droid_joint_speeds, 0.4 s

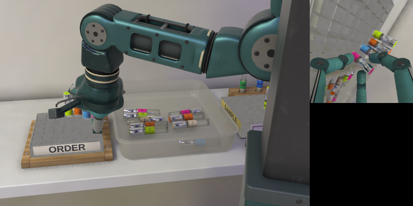R joints -86 10 88 -4 -89 61, 206 428 72, 64 37 -67, 64 22 74, 33, tips 0 -24 152, 22 12 153, -22 12 152. Torso joints 812. Base. Camera -459 135 427, 88 21 -43, 24 -97 1

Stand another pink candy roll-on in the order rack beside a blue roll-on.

[-0.04, -0.02, 0.15, 0.00, -0.14, 0.04, 0.78, 0.000, 0.000, 0.000, 0.000, 0.000, 0.000, 0.000, 0.000, 0.000, 0.000, 0.000, 0.000, 0.000]
